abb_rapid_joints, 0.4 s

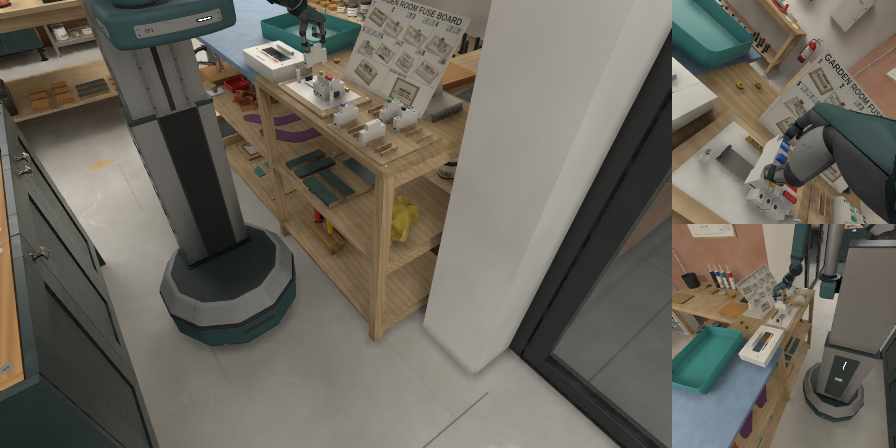R joints -91 43 125 -25 0, 38 485 1018, 0 0 -100, -1 100 0, 25, tips 15 18 124, 15 73 125, 7 45 63. Torso joints 861. Base. Camera 1199 -223 1486, -61 40 -68, 57 82 -3
MoveAbsJ [-90.8,43.4,124.6,-25.1,0.1], vmax, fine, tool0;
g_MoveTo 25.5;
Set_thumb [14.8,18.3,124.1];
Set_index [15.2,72.7,125.0];
Set_middle [6.7,44.9,62.9];
Set_torso [861.1];
Set_base [0.0,0.0,0.0];

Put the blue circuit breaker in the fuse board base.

MoveAbsJ [-88.1,47.8,122.4,-26.9,-0.6], vmax, fine, tool0;
g_MoveTo 10.0;
Set_thumb [16.0,35.6,121.0];
Set_index [16.9,57.6,121.3];
Set_middle [6.7,45.0,62.9];
Set_base [0.1,0.0,0.0];
